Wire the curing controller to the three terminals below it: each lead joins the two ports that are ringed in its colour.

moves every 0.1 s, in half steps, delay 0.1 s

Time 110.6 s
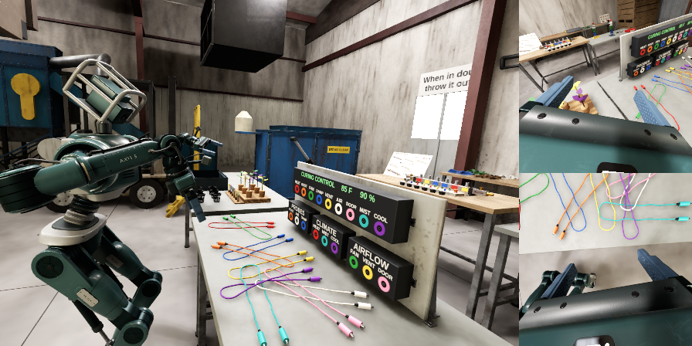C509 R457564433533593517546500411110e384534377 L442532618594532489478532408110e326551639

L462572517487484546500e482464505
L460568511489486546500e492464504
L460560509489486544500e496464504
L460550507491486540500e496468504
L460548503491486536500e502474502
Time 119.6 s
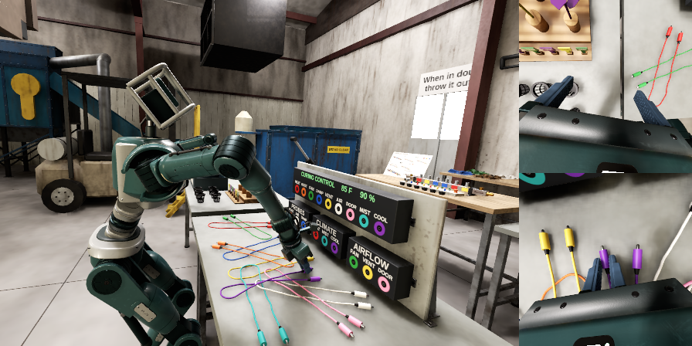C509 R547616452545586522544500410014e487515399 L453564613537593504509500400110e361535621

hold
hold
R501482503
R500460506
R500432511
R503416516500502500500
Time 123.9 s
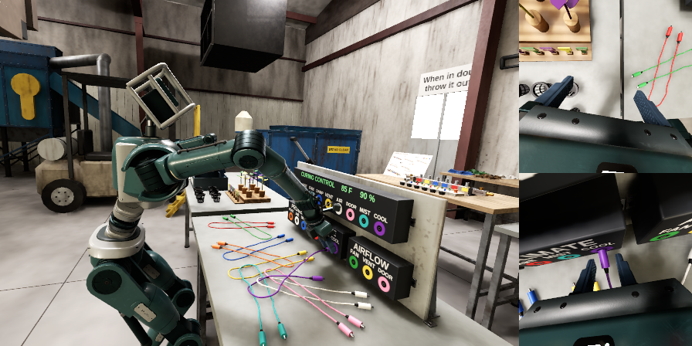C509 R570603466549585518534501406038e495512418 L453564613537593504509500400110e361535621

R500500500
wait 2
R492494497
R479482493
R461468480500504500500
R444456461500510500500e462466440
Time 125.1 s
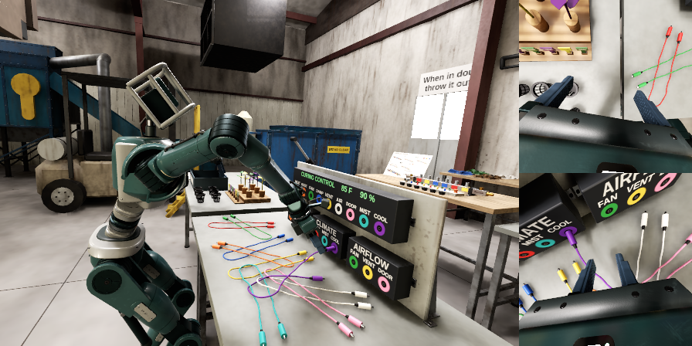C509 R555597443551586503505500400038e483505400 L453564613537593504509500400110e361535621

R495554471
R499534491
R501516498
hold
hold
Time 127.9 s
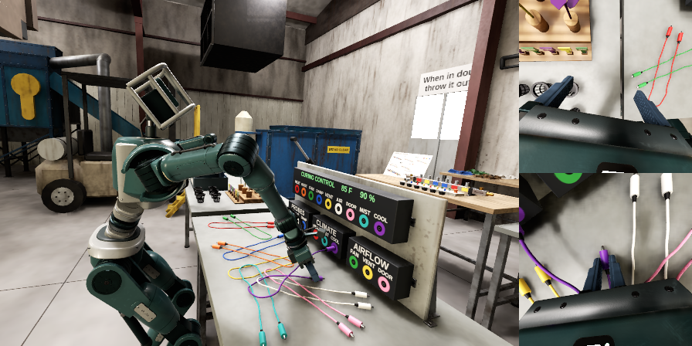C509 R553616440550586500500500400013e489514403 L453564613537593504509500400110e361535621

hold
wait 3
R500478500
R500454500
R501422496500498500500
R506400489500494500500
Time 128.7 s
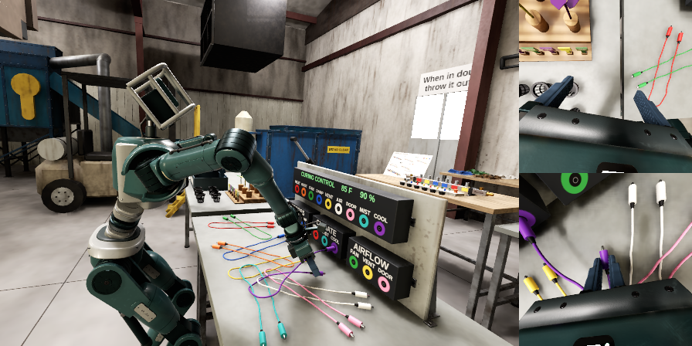C509 R553607440550586500500500400013e486509401 L453564613537593504509500400110e361535621

R514386473500490500500
R523386459500486500500
R532390446501480498500
R535396436499474497500
R539402431499472497500
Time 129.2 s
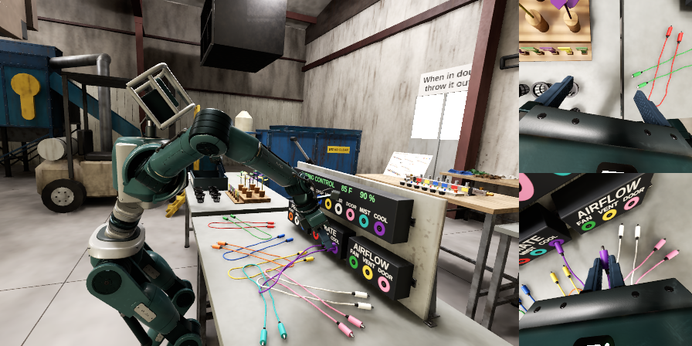C509 R559579429550586508515501401013e472503388 L453564613537593504509500400110e361535621

R546408436498474499500
R563434452498478499500
R578462472498482499500
R570492493499488497500
R551508505
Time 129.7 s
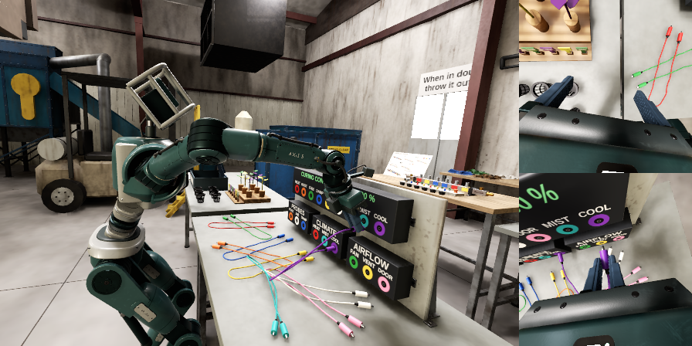C509 R575564419548586517533501405013e477507390 L453564613537593504509500400110e361535621

R526508505
hold
hold
R500500500
hold
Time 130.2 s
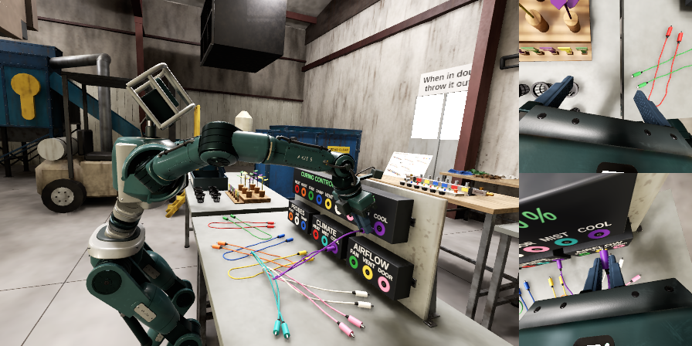C509 R579565420549585517533500406013e479508393 L453564613537593504509500400110e361535621

hold
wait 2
R509500503499500502500
R516498508
R520500509499500502500
R519500507
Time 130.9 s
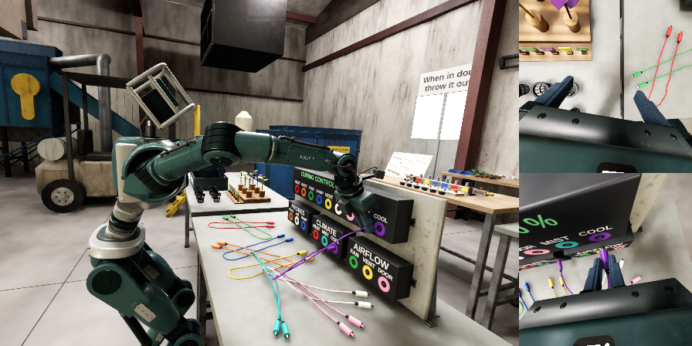C509 R581565421548586517533500406013e482508396 L453564613537593504509500400110e361535621

R519500507
R519500507
R518500509
R520500505
R521500505
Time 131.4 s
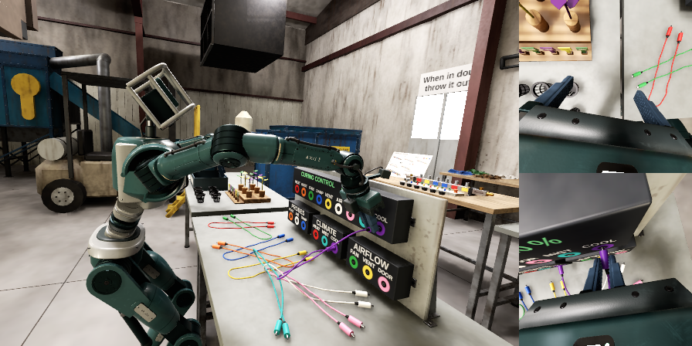C509 R585565422547587517533500406013e486509401 L453564613537593504509500400110e361535621

R521500505
R518500504
hold
hold
hold
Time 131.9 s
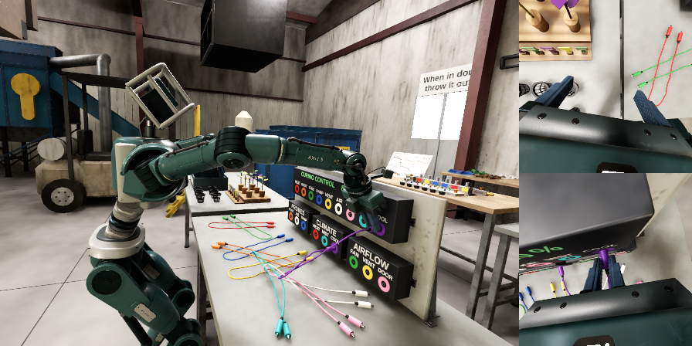C509 R586565423546587517533501406013e487510402 L453564613538593504509500400110e361535621

R506500500
R499500497
hold
R498500499
hold
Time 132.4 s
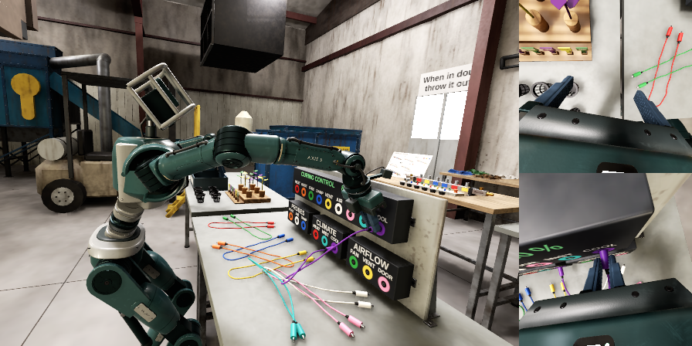C509 R586565423548586517533500406013e486509400 L453564613537593504509500400110e361535621

hold
hold
hold
hold
R499500497500500500525
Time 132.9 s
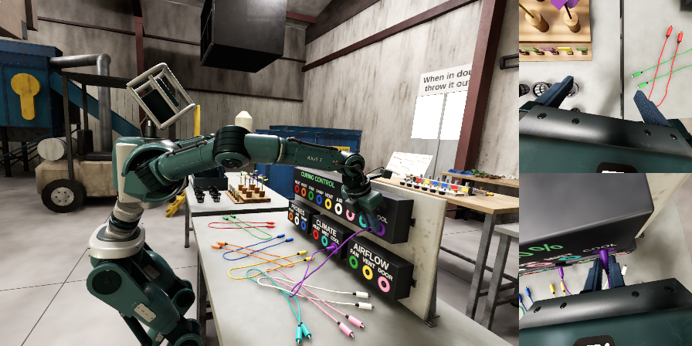C509 R586565423548586517533500406013e486509400 L453564613537593504509500400110e361535621

hold
hold
hold
hold
hold
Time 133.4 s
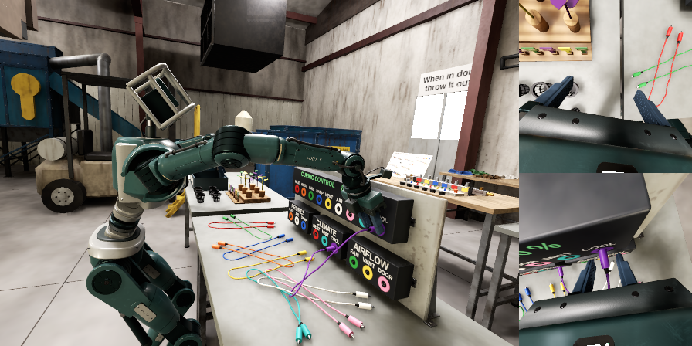C509 R586565422548586517533500406038e485509400 L453564613537593504509500400110e361535621

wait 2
R497498501
R484488497
R470476489
R451460483
R442454479
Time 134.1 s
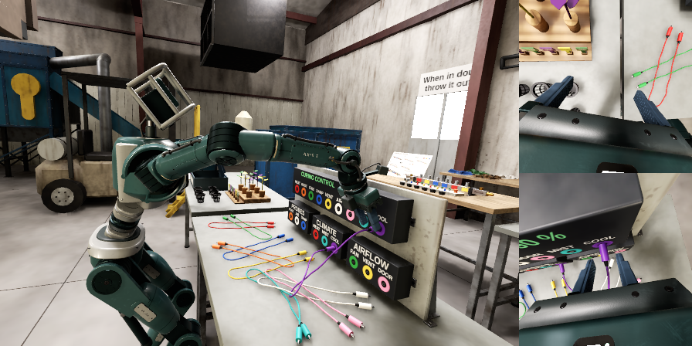C509 R580561420548586517533500406038e480506394 L453564613537593504509500400110e361535621

R447460481
R462472487
R480486495
hold
R500500500
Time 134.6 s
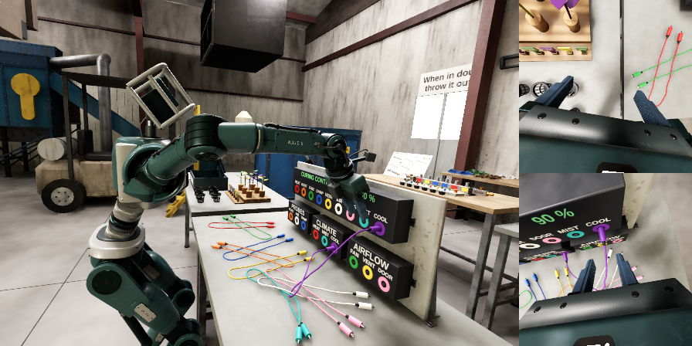C509 R571554418548586517533500406038e473505387 L453564613537593504509500400110e361535621

hold
hold
R498500493
R490500480499502502500
R482502460497506501500
R474506442497510503500
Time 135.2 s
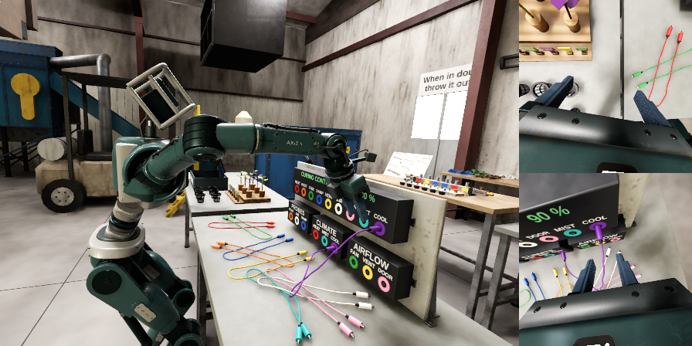C509 R570554413548586515531499405038e471505385 L453564613537593504509500400110e361535621

R464514428497512503500
R456520421497512503500
R450530421498514506500e454554450
R447540428499514508500e457570453
R450550444500512506500
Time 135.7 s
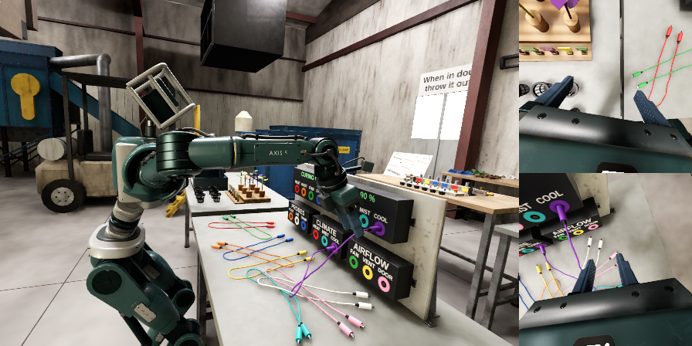C509 R558560394546589508520499402038e460517373 L453564613537593504509500400110e361535621

R454558463500512506500
R463560485501510504500
R474556508501506503500e489600494 Le498500499
R484550528502504501500e502596505
R495536545e515590518
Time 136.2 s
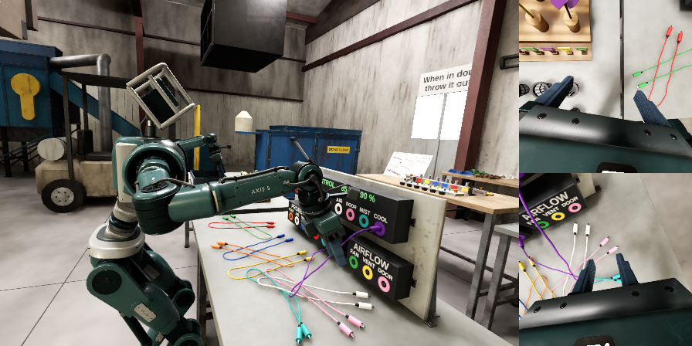C509 R550574392544590506513500401038e455543369 L453564613537593504509500400110e361535621

R502526554501502498500e522584527
R508512560500500494500e527572533
R511506559500500494500e527558533
R511498553500500494500e525544530
R509494541502500494500e521532524
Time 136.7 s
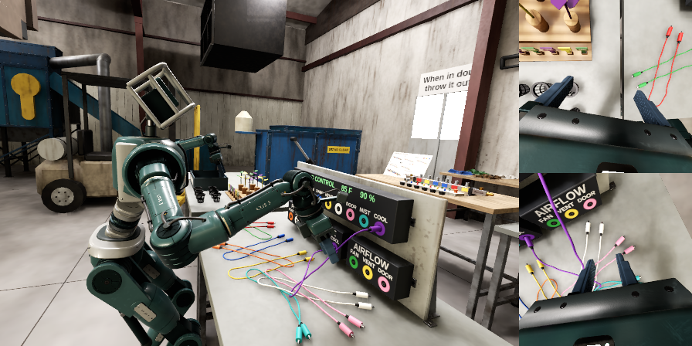C509 R551578406548588506512500401038e462560377 L453564613537593504509500400110e361535621

R505494527e513522517
R504498512501500498500
R501500503
hold
hold
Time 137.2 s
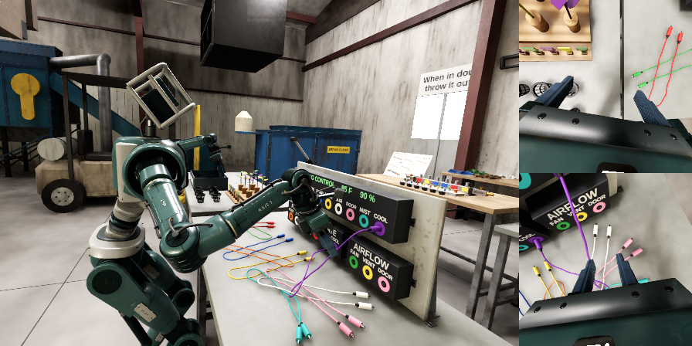C509 R552577410550587506512500401038e464563379 L453564613537593504509500400110e361535621

hold
R502502518500506500468
R504508537500516500500
R508518562500526500500
R516528576500532500500
R539548565500526500500
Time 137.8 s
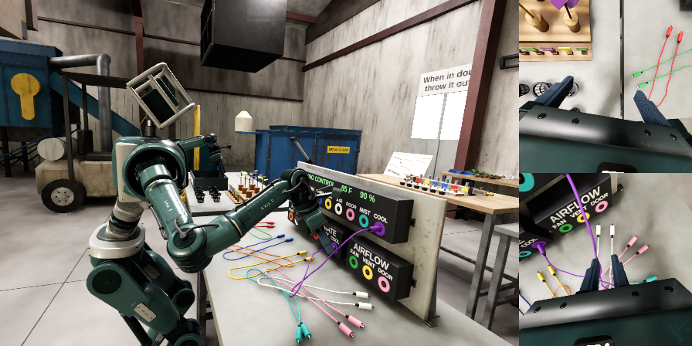C509 R553580419550587499499500400012e470567387 L453564613537593504509500400110e361535621

R564568542500518500500
R579578517500512500500
R584578502500508500500
R582568484
R571556472
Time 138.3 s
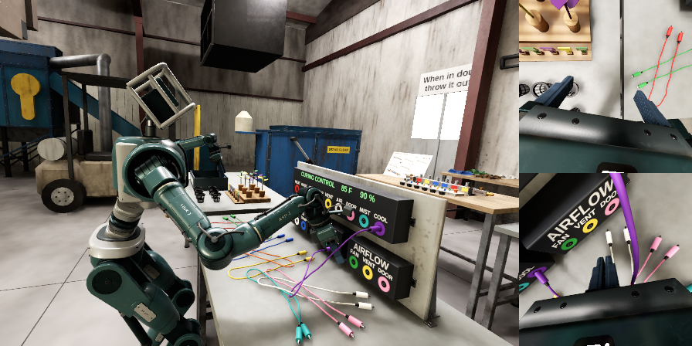C509 R571597427549587492485500401002e480573402 L453564613537593504509500400110e361535621

R555540471
R538526477
R520514486
hold
hold
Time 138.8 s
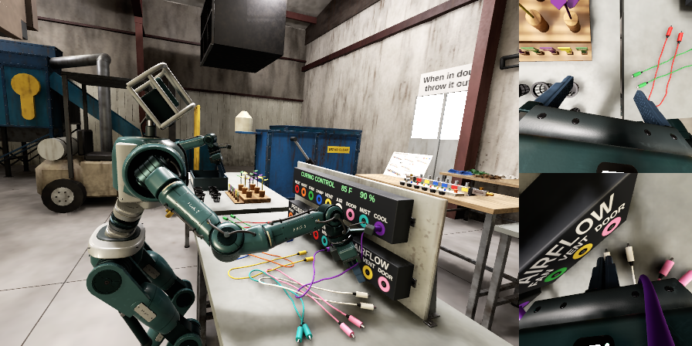C509 R582605422549587492485500401002e484572407 L453564613537593504509500400110e361535621

hold
hold
hold
R500500500500500500536
hold
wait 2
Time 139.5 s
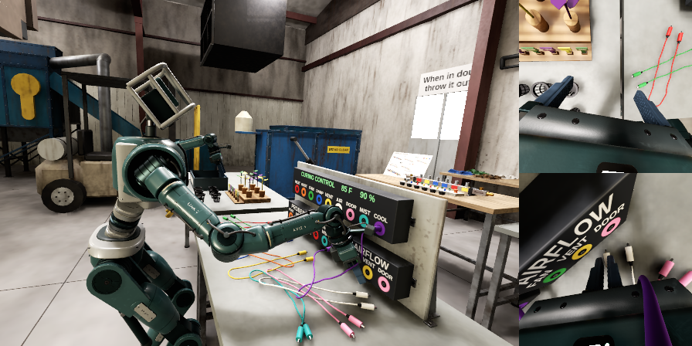C509 R581605421550587492485500401017e483572406 L453564613537593504509500400110e361535621

hold
hold
hold
hold
R500504500
R503520499500502500500
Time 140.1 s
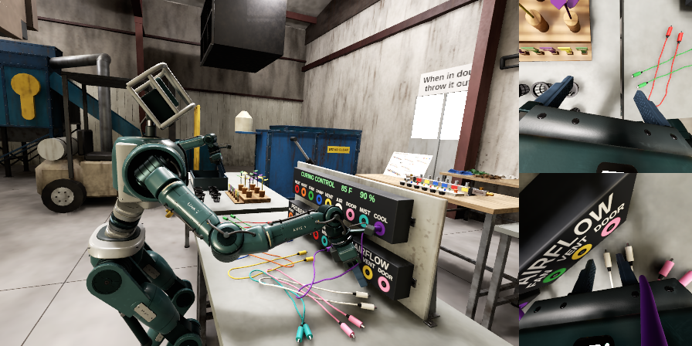C509 R581605421550587492485500401038e483572406 L453564613537593504509500400110e361535621

R503536499500504500500
R503544499502504501500
R503540499
R503534499
R502528501
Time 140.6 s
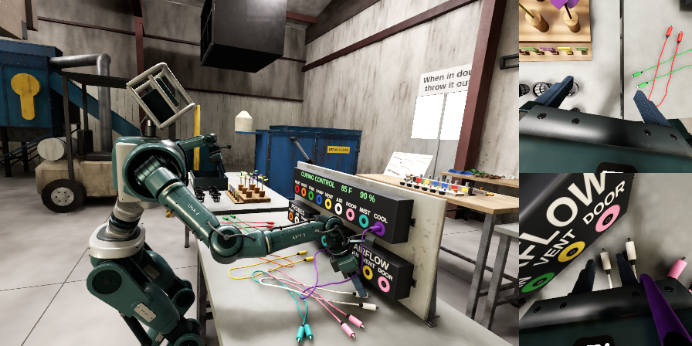C509 R582614421549587491482500402038e483574408 L453564613537593504509500400110e361535621

R500518500
hold
hold
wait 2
R500500500500500500462
hold
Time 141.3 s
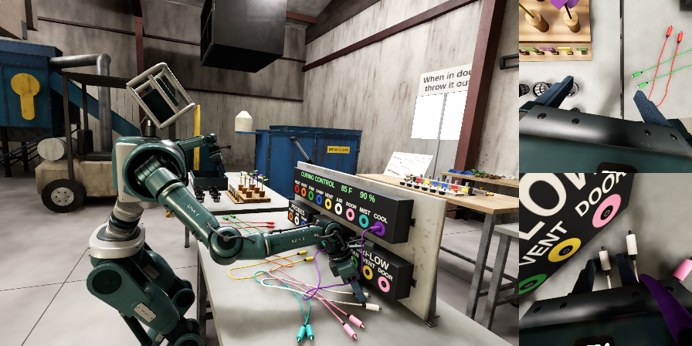C509 R582617421549587491483500402038e482575409 L453564613537593504509500400110e361535621

hold
hold
hold
hold
hold
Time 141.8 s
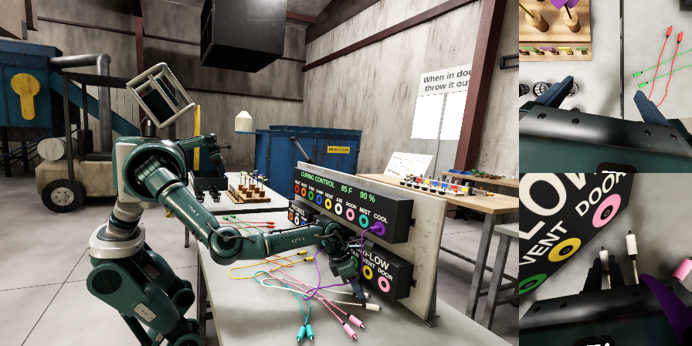C509 R582617421549587491482500402014e482575409 L453564613537593504509500400110e361535621

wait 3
R496482499
R487462495
R460444488
R431440480
R406456473
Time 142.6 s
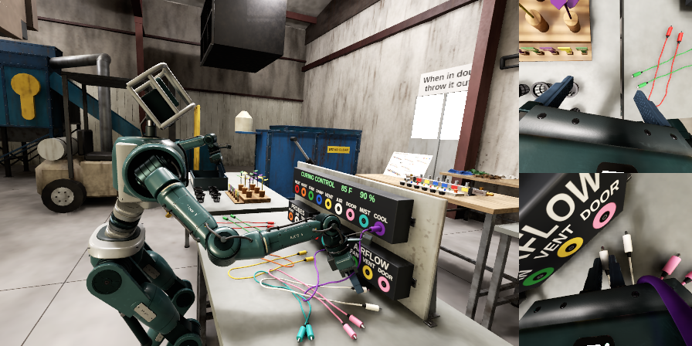C509 R576608420550586491483500402014e477575400 L453564613537593504509500400110e361535621

R390476468500498500500
R384490468
R385492470501496503500
R390480487501492503500
R395462510501488503500
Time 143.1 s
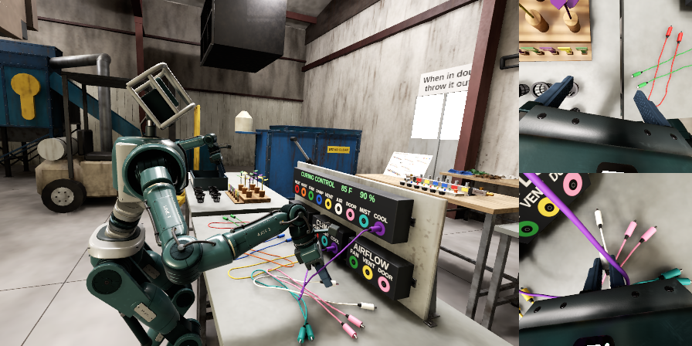C509 R549602412550586493485500401014e455569378 L453564613537593503509500400110e361535621

R412442539499480502500e460460463
R439424565499474502500
R461416582501472504500
R474416586501472503500
R490428577501476503500e558478521
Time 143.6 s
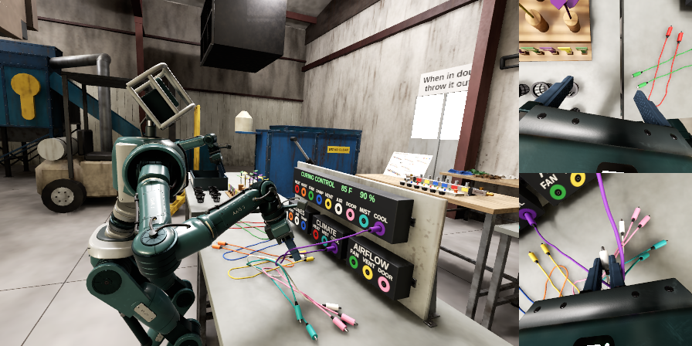C509 R531584426549587503505500400014e456558373 L453564613537593504509500400110e361535621

R506442566501482503500e565508538
R519452562501484503500
R533454563500484500500
R555450572500484500500
R576452580500484500500e593498592
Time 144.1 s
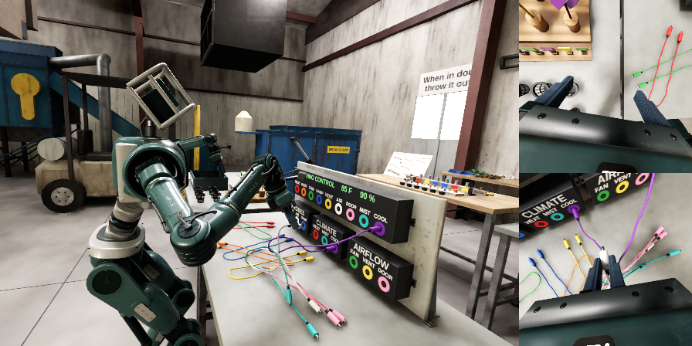C509 R535570443546588510522500402014e475561388 L453564613537593504509500400110e361535621

R588458580500484500500
R592472571501488498500
R591492560501492498500
R581510546501496498500
R562516528501498498500
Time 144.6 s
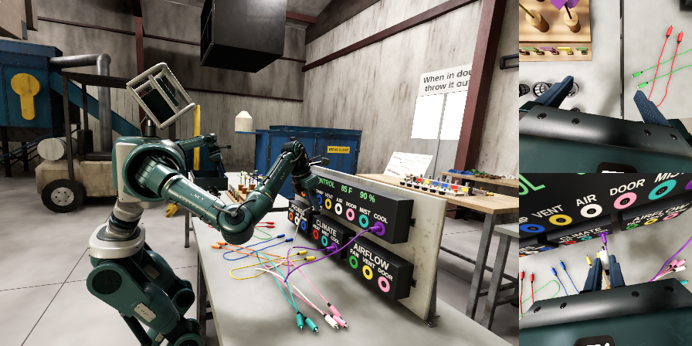C509 R557563462544589515532500405014e492558410 L453564613537593504509500400110e361535621

R538514511
R518508502
hold
hold
hold
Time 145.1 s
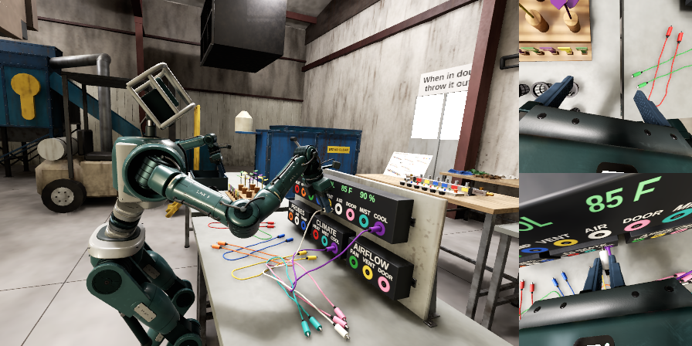C509 R564566465544588515533500406014e493558413 L453564613537593504509500400110e361535621

hold
R508498501501500498500
R516498503
R519498507
R517498506
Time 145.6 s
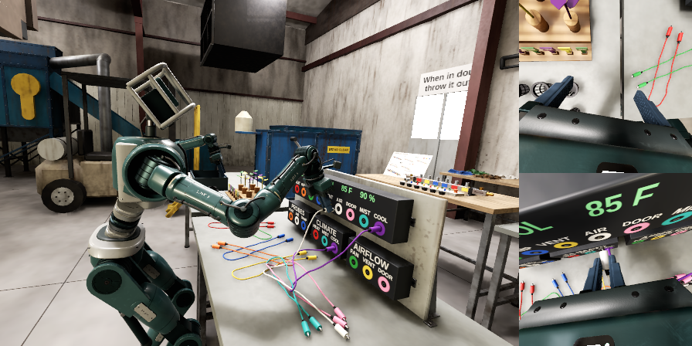C509 R566566465545588516533500406014e494557415 L453564613537593504509500400110e361535621

R517498506
R519500507
R519500507
R520502505
R520502505501500498500
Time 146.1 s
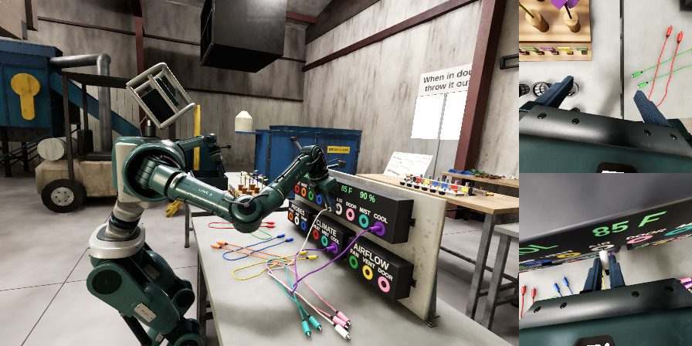C509 R570565467544588516533500406014e495555418 L453564613537593504509500400110e361535621

R521502505
hold
hold
hold
R504502499
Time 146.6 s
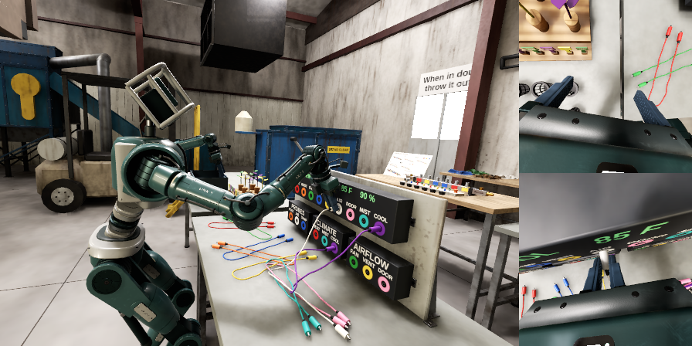C509 R571565467544588516533500406014e496555419 L453564613538593504509500400110e361535621

R497502497
R495502496
hold
hold
hold
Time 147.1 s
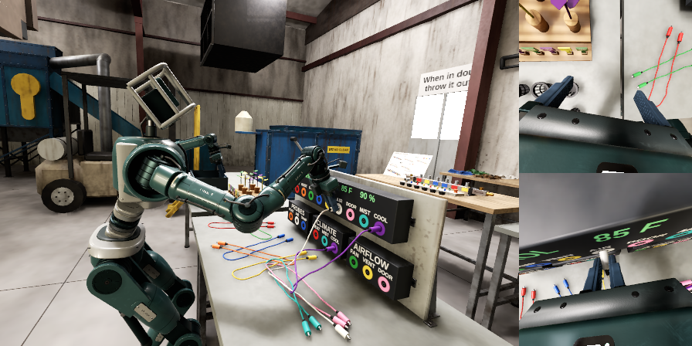C509 R571565467546587516533500406014e495556418 L453564614537593504509500400110e361535621

hold
R498500499500500500500
hold
hold
hold
R500500500500500500500
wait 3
R500500500500500500524
hold
hold
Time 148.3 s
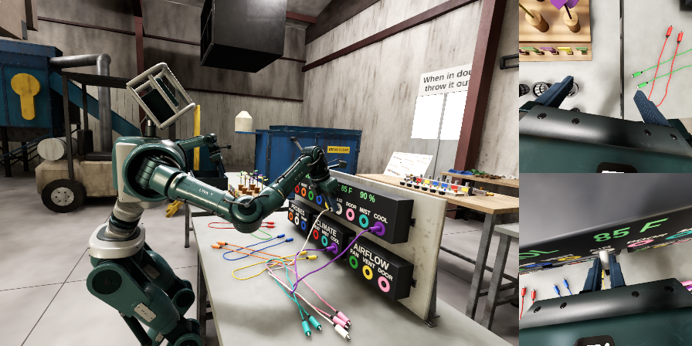C509 R571565467546587517533500406023e495556418 L453564613537593504509500400110e361535621

hold
hold
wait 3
R496498499
R483490494499500502500
R467478486
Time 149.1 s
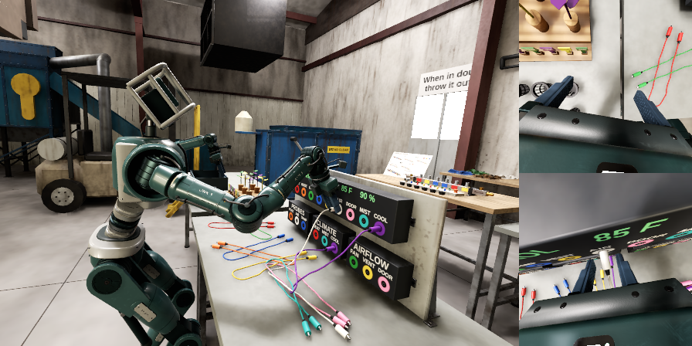C509 R570565467546587517533500406038e495556417 L453564613537593504509500400110e361535621

R447458481
R437448480500502500500
R455464488
R482486496
hold
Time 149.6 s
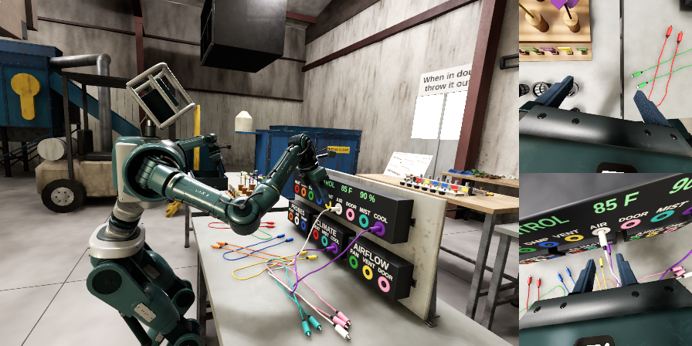C509 R558556463546587516533500405038e493555412 L453564613537593504509500400110e361535621

hold
R489494524503504491469
R480496546507510481500
R483540541504508482500
R495588521
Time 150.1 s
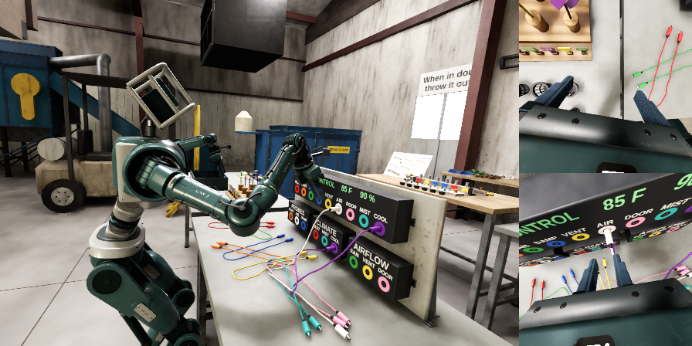C509 R556556469554583516529500404019e492559412 L453564613537593504509500400110e361535621

R502616507501502498500
R501618503
R499618504501500498500
R500616506
R500608513
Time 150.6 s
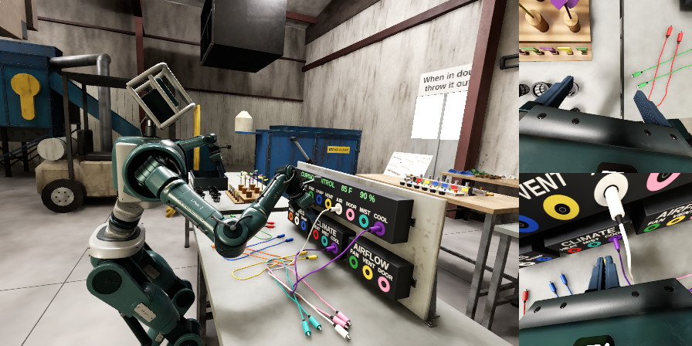C509 R556586471556581516528500404003e483573407 L453564613537593504509500400110e361535621

R498594516e480530502
R498570516
R499546510
R500522506
hold
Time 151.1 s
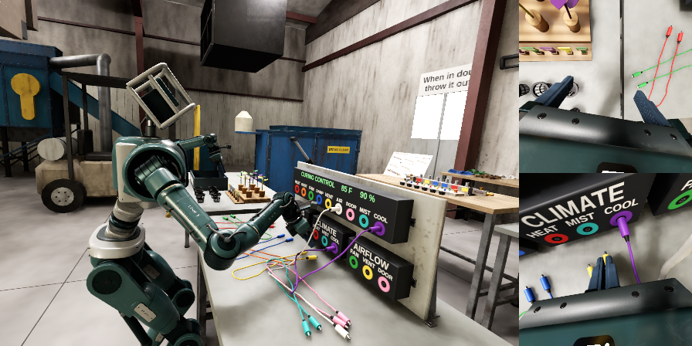C509 R555605474556581516528500404003e480578408 L453564613537593504509500400110e361535621

hold
hold
hold
R500500500500500500535
hold
hold
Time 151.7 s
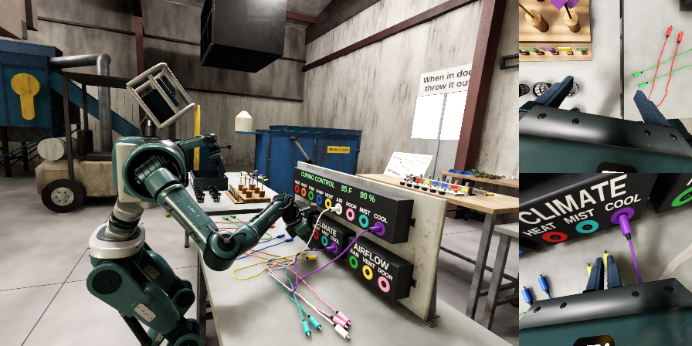C509 R555605474556581516528500404016e480578408 L453564613537593504509500400110e361535621

hold
hold
hold
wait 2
R499508502
R501524503
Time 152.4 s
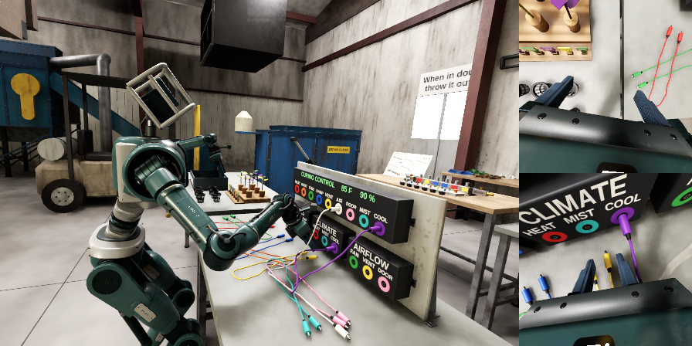C509 R555605474556581516528500404038e480579408 L453564613537593504509500400110e361535621

R501538503500502500500
R501538503
R501534503
R500530500
R500522500
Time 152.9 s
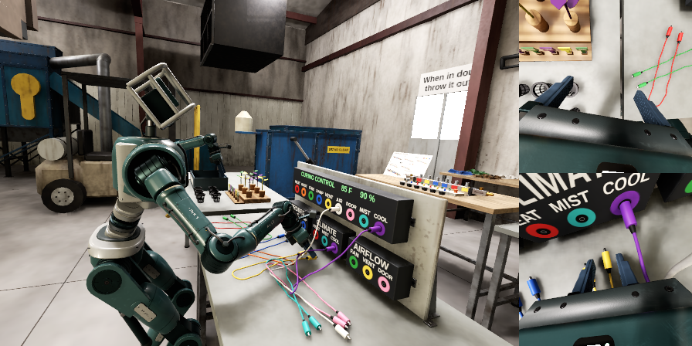C509 R556614475556581516527500404038e478582409 L453564613537593504509500400110e361535621

R500510500
hold
hold
hold
hold
R500500500501500498462
